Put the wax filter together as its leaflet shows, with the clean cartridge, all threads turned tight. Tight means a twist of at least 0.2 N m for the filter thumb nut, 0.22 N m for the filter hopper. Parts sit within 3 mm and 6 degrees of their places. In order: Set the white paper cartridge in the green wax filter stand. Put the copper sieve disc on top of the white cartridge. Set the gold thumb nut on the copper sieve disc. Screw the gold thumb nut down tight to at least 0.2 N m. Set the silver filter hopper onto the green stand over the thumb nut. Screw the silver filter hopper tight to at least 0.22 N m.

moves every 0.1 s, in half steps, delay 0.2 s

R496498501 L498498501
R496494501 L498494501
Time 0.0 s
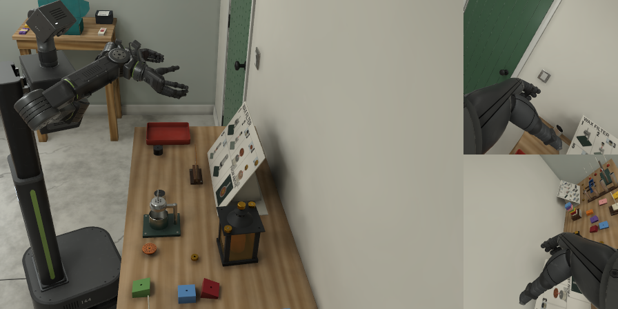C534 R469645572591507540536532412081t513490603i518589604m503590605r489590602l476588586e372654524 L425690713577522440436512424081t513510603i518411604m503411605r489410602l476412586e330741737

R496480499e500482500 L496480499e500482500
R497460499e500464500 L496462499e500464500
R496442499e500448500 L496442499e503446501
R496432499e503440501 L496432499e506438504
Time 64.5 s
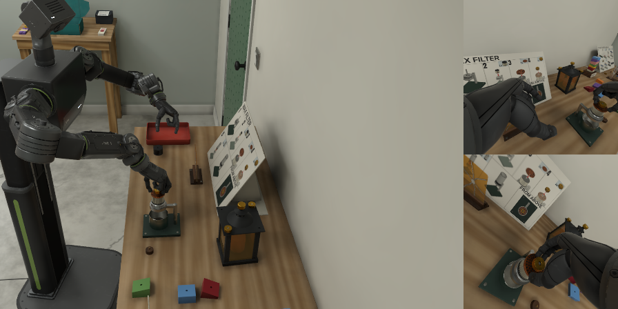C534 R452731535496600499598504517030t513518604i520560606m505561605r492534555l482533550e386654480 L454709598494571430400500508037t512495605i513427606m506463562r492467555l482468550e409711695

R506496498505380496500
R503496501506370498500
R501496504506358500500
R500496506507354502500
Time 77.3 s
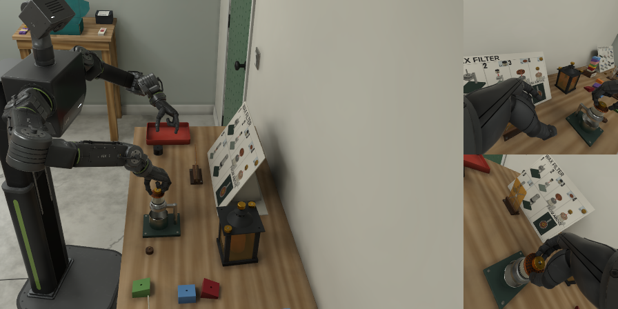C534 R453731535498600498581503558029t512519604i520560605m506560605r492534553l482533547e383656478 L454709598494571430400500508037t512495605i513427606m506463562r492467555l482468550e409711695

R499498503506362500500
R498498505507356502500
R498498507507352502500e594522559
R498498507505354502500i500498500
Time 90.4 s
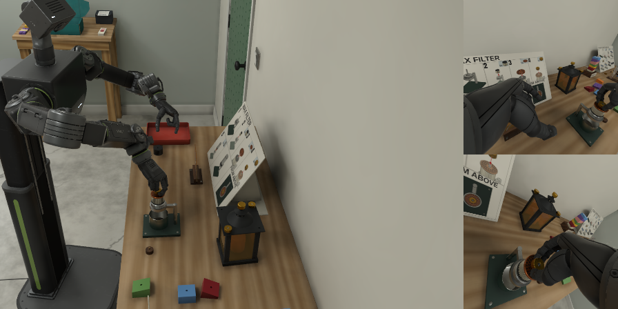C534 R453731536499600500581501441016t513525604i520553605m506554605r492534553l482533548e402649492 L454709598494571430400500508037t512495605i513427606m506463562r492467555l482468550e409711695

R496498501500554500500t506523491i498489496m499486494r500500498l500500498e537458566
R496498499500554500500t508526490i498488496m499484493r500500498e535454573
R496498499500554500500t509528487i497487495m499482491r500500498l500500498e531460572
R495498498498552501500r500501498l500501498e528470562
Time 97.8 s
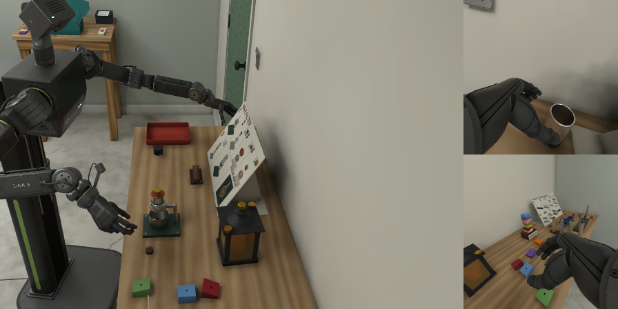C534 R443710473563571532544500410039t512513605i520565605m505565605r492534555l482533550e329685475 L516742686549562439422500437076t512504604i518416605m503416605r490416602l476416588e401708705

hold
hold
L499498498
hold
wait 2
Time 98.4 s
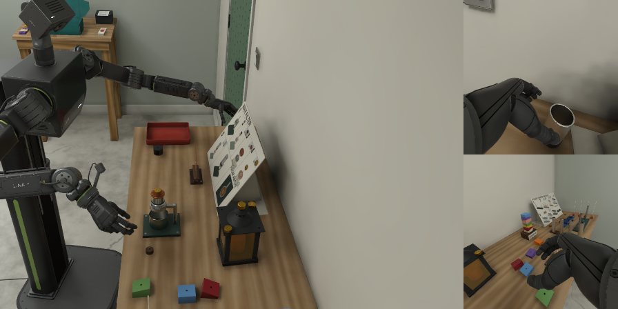C534 R443710473563571531544500410039t512513605i520565605m505565605r492534555l482533550e329685475 L516742685549562439422500437076t512504604i518416605m503416605r490416602l476416588e402709704

L507512489t500498500i500502500m500502500r500502500
L517524475t500495501m500501500r500503500l500502501
L524534466501500502500t501487501i500505501m500503500r500503500
R498500501 L526534466t500497501i500501500m500501500
L523532469t500503500m500502500
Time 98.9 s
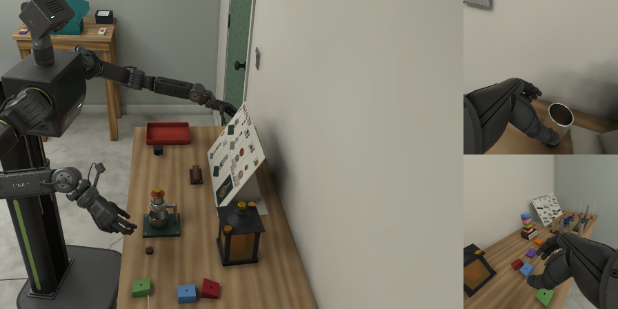C534 R443709473563571531544500410039t512513605i520565605m505565605r492534555l482533550e329685475 L518744684549562439422500437072t512503604i518418605m503417605r490417602l476417588e403710703

L520526472
L517524475
L516522478
L512516485
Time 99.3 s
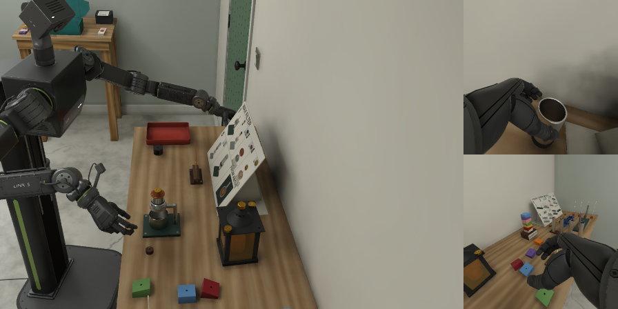C534 R443710473563571531544500410039t512513605i520565605m505565605r492534555l482533550e329685475 L522749678548563439422500437069t512501605i518419606m503419605r490419602l476418589e408712696

L506508492
hold
hold
hold
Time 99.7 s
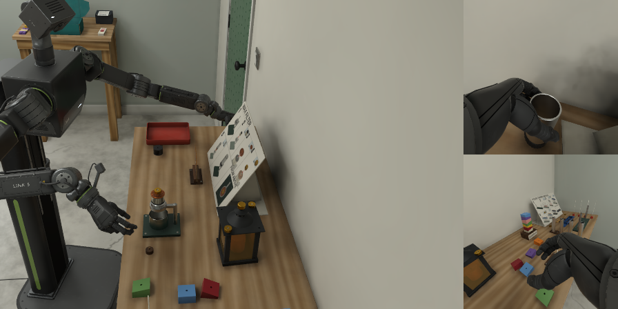C534 R443710473563571531544500410039t512513605i520565605m505565605r492534555l482533550e329685475 L524752675548563439422500437070t512502605i518419606m503419605r490419602l476418589e410713692

hold
hold
L497498503
hold
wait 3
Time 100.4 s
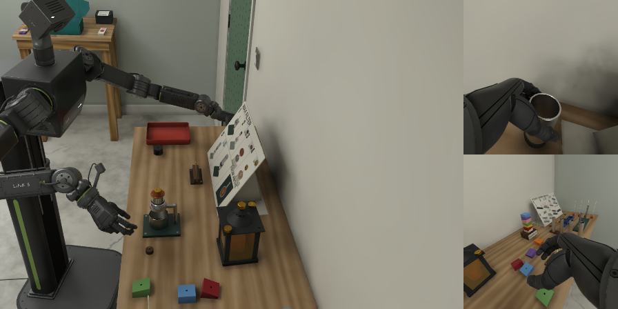C534 R443710473563571531544500410039t512513605i520565605m505565605r492534555l482533550e329685475 L524752676549563439422500437070t512502605i518419606m503419605r490419602l476418589e410713692

L498500501t500496500i500505500m500506500r500505500l501503501
Lt500491500i500510500m500511500r500511500l501508503
Lt500490500i500511500m500512500r500512500
Lt500491500i500511500m500512500r500512500l500510501
Lt500503500i500511500m500502500r500510500l500513500
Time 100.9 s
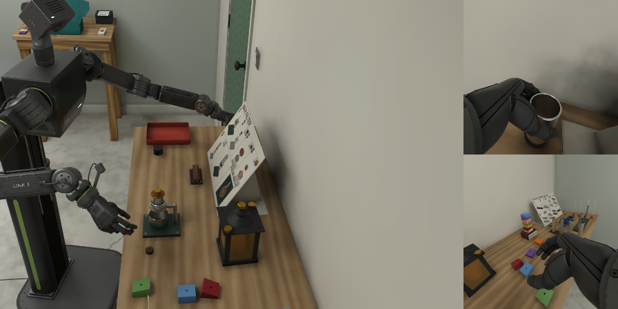C534 R443710473563571531544500410039t512513605i520565605m505565605r492534555l482533550e329685475 L524752676549563439422500437057t513496605i518426606m503427605r490426602l477423591e410713692

Lt500494500i500502500r500502500l500505500
Lt501482499i500503499m500501499
Lt502472497i500505499m500505499r500497500
L498490501t501476497i500508499r500502499
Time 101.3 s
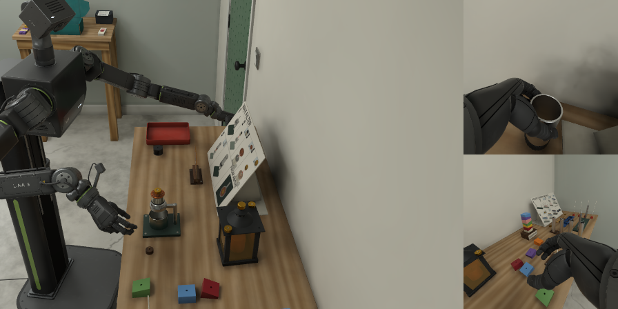C534 R443710473563571531544500410039t512513605i520565605m505565605r492534555l482533550e329685475 L524752676549563439422500437053t513497605i518432606m503431605r490434602l477434592e410713692

L498478501t500477497i500513499m500510499l500502500
L492458501t500478497e493488522
L483438499m500510498
L461424498499504498500
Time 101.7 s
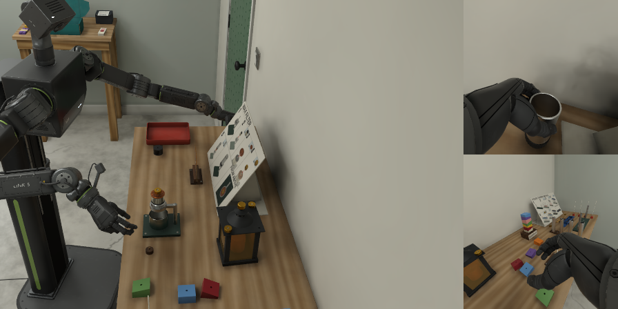C534 R443710473563571531544500410039t512513605i520565605m505565605r492534555l482533550e329685475 L524751676549563440422500437050t513493605i518430605m503430605r489433602l477433592e410712693

L435416497499508498500
L411414494500512500500
L396414491498514501500
L391416491498516501500
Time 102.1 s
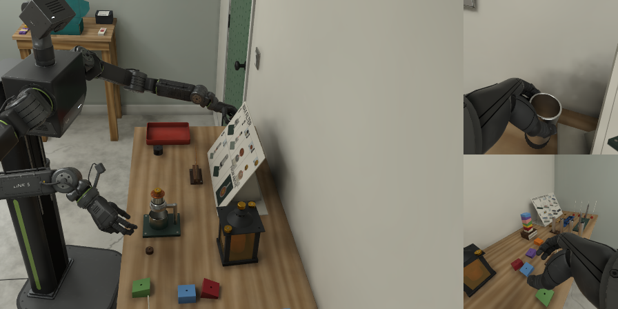C534 R443710473563571532544500410039t512513605i520565605m505565605r492534555l482533550e329685475 L518739676548563439421500439050t513493605i518431605m503430605r489433602l477434592e405710700

L389416489498516501500
L391420484500516500500e425428572
L393424477500516500500t499477497e430416566
L400430466498516501500
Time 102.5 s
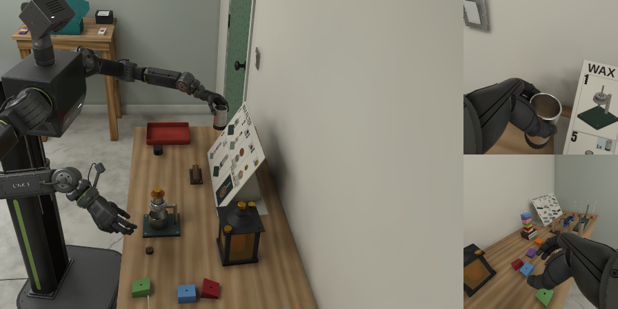C534 R443710473563571532544500410039t512513605i520565605m505565605r492534555l482533550e329685475 L501726675544563436417500444050t513493605i518431605m503430605r489433602l477434592e393704713

L405436458498516501500
L414442447499516503500
L421450434499516503500
L429458423501516502500
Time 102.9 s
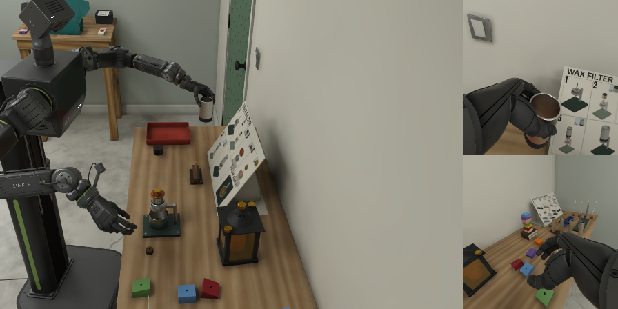C534 R443710473563571531544500410039t512513605i520565605m505565605r492534555l482533550e329685475 L486715670539563433413501450050t512493605i518431605m503430605r489433602l477434592e382692722

L436464412500516500500
L445474400500516500500
L452480390498516501500
L459486379498516501500
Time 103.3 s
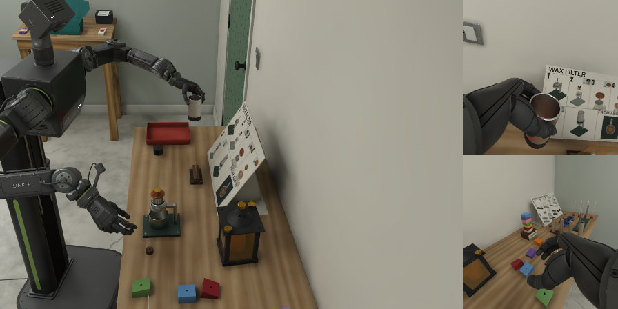C534 R443710473563571531544500410039t512513605i520565605m505565605r492534555l482533550e329685475 L475709657533563430410500457050t512493605i518431605m503430605r489433602l477434592e379686725

L464492369498516501500
L467496361499516498500
L470498356499516498500e584586417
L471500353500516500500
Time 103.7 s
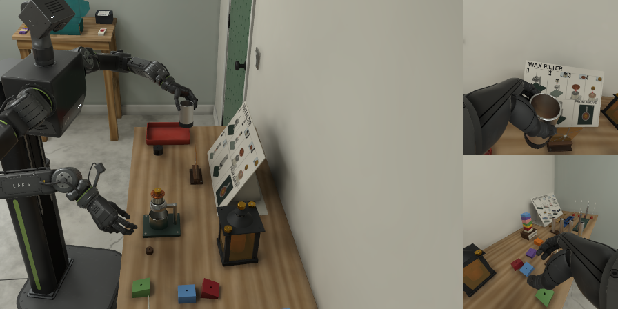C534 R443710473563571531544500410039t512513605i520565605m505565605r492534555l482533550e330685475 L468707638527563427406500465050t512493605i518431605m503430605r489433602l477434592e386696720

L471498353498516501500
L472500355498516501500
L472500355499516498500
L472500355499516498500e572538383
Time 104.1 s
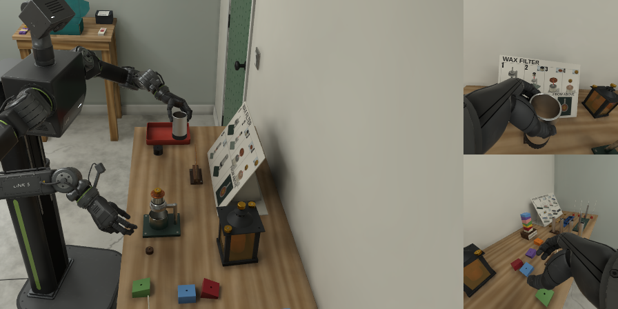C534 R443710473563571531544500410039t512513605i520565605m505565605r492534555l482533550e329685475 L464707614521563425404499473050t512493605i518431605m503430605r489433602l477434592e399710705

L471500353500516500500e575512390
L472500355500516500500e570502390
L473500357500514500500e560500385
L473500357500514500500e547504378
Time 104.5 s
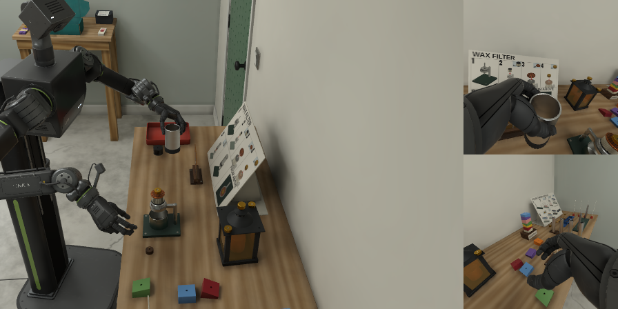C534 R443710473563571531544500410039t512513605i520565605m505565605r492534555l482533550e329685475 L459708591515563424402500481050t512493605i518431605m503430605r489433602l477434592e411717687

L473500357500514500500e538504375
L475500369498514501500e532494388
L477500389497512499500e530482414
L483500425497508499500e526476445
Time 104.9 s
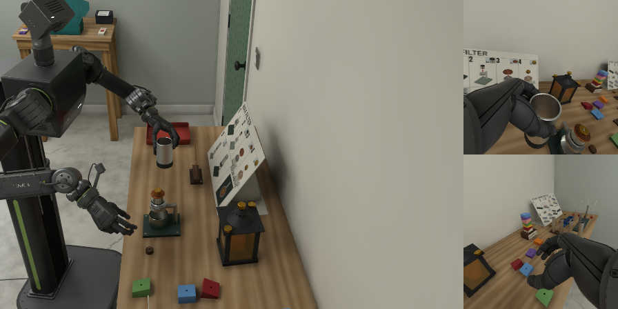C534 R443710473563571531544500410039t512513605i520565605m505565605r492534555l482533550e329685475 L455708567508563423401500489050t512493605i518431605m503430605r489433602l477434592e419718667

L490500459
L495500487500502500500
hold
hold
